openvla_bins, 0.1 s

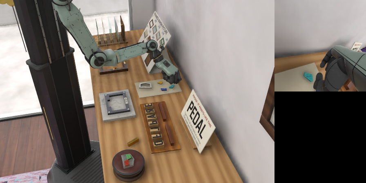R 211 -55 1849, 12 78 61, 76 32 -57, 10, tips 22 36 129, 24 77 130, 8 52 89, -14 48 80. Base. Camera 1979, -4 -80 -60

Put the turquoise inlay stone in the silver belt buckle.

129 130 134 126 125 130 21 128 128 128 128 128 128 128 128 128 128 128 128 128 128 128
